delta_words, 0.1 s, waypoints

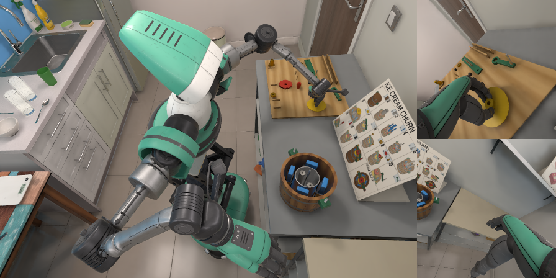R 22 573 126, 0 100 0, 94 0 -33, 96, tips 15 -12 123, 21 106 124, 4 106 125, -13 107 122, -28 104 102. L 447 969 911, 0 100 1, -33 1 -94, 17, tips 15 -29 124, 24 -62 125, 6 -61 125, -10 -40 59, -21 -39 53. Base. Camera 1004, -10 80 60, 99 13 0

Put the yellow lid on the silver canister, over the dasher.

R right 0 ccw 1t500500500 L up 8 cw 1 close 14t501486497i499509497m500506498r500499499l500500499 B500500500
